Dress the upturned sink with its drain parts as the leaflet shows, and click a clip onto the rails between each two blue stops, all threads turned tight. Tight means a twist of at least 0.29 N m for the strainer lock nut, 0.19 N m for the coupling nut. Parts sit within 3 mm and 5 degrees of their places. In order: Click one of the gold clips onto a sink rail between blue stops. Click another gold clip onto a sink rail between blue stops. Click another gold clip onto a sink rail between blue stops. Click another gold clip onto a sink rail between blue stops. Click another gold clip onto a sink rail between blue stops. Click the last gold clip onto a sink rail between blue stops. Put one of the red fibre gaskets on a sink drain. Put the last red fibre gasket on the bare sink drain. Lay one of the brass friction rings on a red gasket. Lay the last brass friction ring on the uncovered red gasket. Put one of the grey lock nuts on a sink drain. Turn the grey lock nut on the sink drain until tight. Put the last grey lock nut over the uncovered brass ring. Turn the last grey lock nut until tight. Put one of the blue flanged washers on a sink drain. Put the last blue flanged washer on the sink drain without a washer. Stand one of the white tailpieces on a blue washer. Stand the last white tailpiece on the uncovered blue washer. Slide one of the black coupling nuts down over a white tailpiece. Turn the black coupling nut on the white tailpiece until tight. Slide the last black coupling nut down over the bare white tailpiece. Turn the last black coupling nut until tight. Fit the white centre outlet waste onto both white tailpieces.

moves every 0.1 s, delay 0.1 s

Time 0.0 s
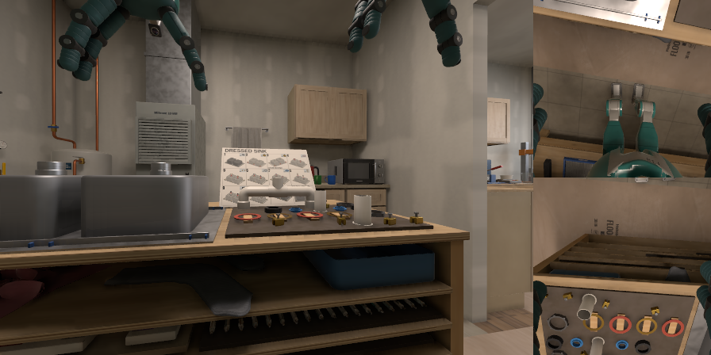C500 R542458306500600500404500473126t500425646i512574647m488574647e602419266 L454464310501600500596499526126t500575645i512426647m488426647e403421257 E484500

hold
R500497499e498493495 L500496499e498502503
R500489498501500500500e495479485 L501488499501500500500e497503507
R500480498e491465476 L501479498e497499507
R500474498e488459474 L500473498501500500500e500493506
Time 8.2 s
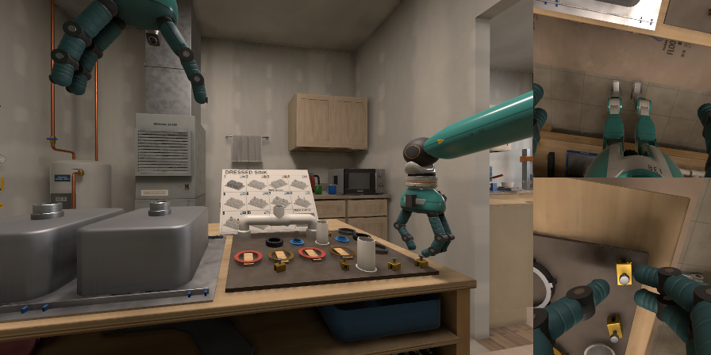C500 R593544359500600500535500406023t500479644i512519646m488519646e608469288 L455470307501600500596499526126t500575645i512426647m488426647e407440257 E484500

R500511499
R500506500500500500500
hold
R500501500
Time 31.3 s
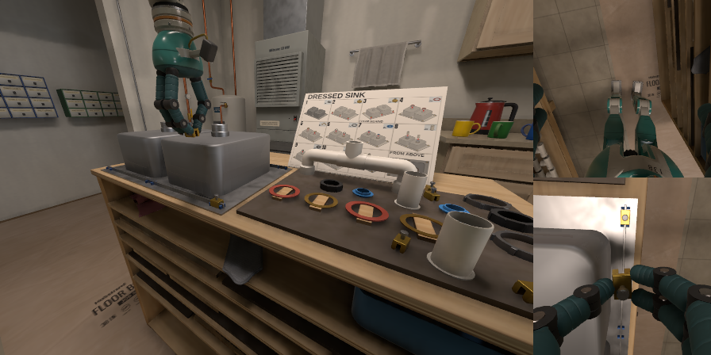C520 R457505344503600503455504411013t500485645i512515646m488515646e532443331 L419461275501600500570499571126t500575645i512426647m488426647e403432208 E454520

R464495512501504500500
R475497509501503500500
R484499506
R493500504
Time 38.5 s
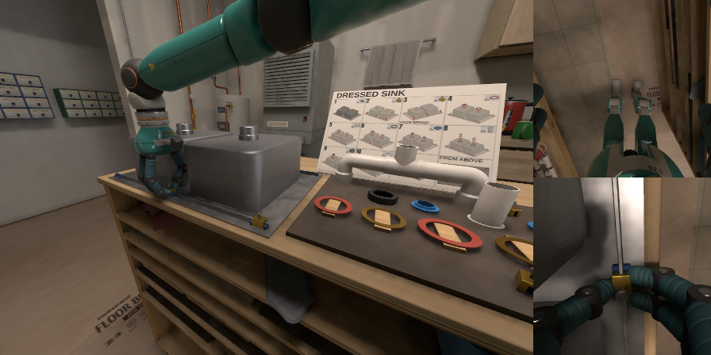C520 R438543352502600504449505414009t500487644i512513644m488513644e505468324 L419461275501600500570499571126t500575645i512426647m488426647e403432208 E454520

R499496499
hold
hold
hold
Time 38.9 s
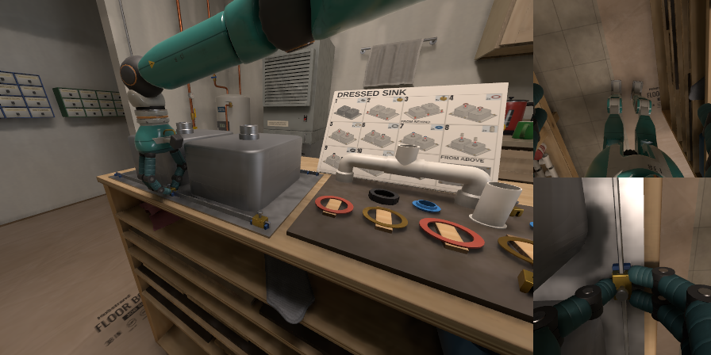C520 R438542352502600504449505414009t500487644i512513645m488513645e505467324 L419460275501600500570499571126t500575645i512426647m488426647e403431208 E454520

R499498499t500532479i500474487m500475487
R499499499t500512495i500491497m500491497
Rt500499500i500501500m500501500
Rt500498500i500502500m500502500
Rt500498500i500503500m500503500
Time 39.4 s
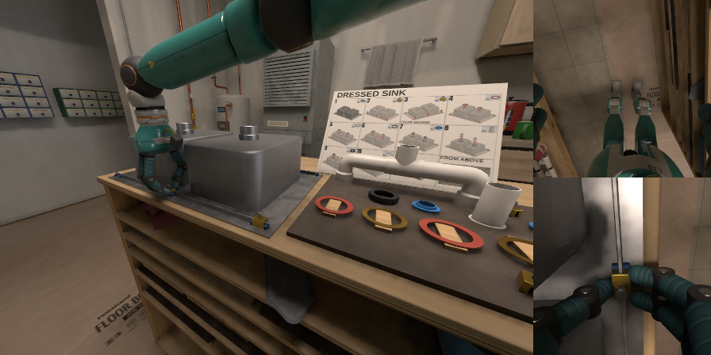C520 R438542352502600504449505414013t500484645i512514645m488514645e505467324 L420461275501600500570499571126t500575645i512426647m488426647e403431208 E454520

Rt500498499i500504500m500504500
Rt500495500i500505501m500505501
Rt500494500i500505501m500505501
R501501500i500504501
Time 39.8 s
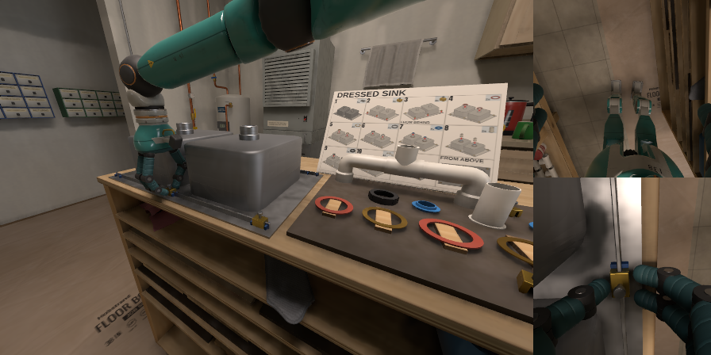C520 R438542352502600504449505414021t500480645i512518646m488518646e505467324 L419461275501600500570499571126t500575645i512426647m488426647e403432208 E454520

Rt500498501m500503501
hold
R501501500i500501500
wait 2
R500498500
R500494500
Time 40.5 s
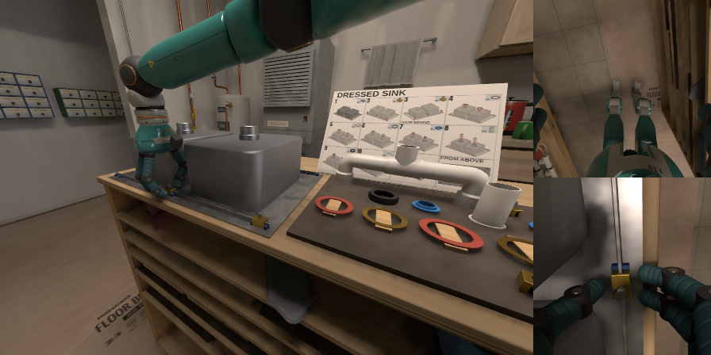C520 R438542352502600505449505414027t500477646i512521646m488522647e505467324 L419461275501600500570499571126t500575645i512426647m488426647e403432208 E454520

R500488500
R500483500
R500475500
R501468500
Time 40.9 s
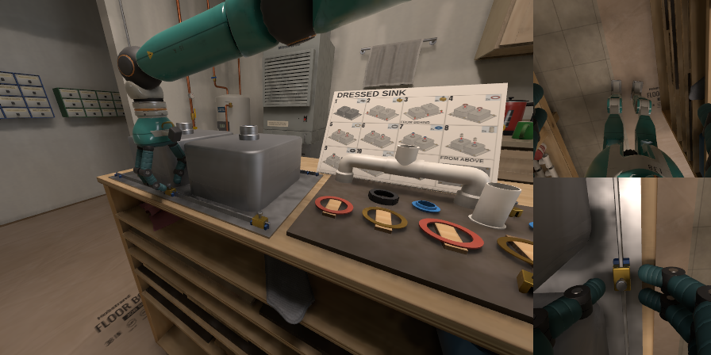C520 R438537352502600505449505414027t500477646i512522646m488522647e506465325 L419461275501600500570499571126t500575645i512426647m488426647e403432208 E454520

R502462499
R504458496500499500500
R509456491500496499500
R514458484499493499500
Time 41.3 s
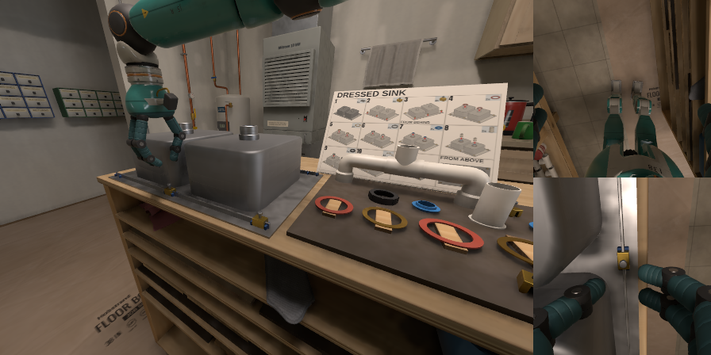C520 R439521351502600505450505414027t500477646i512522646m488522647e509456325 L419461275501600500570499571126t500575645i512426647m488426647e403432208 E454520

R520464479499490500500
R524471475499488500500
R524481476499489499500
R520490479499490499500e522487503
